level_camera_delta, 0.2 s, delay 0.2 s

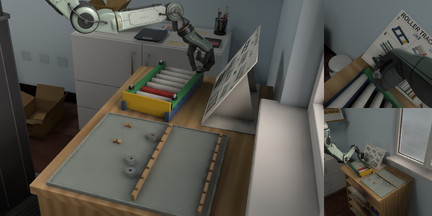R 180 583 1385, 0 100 0, 99 0 -13, 19, tips 14 36 148, 32 75 150, 8 74 149, -13 51 68. Base. Camera 668, 2 49 87, 100 -4 0

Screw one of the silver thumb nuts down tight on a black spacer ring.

R500499502499527500484t512520494i497488496m500493498r500500500 B500500500
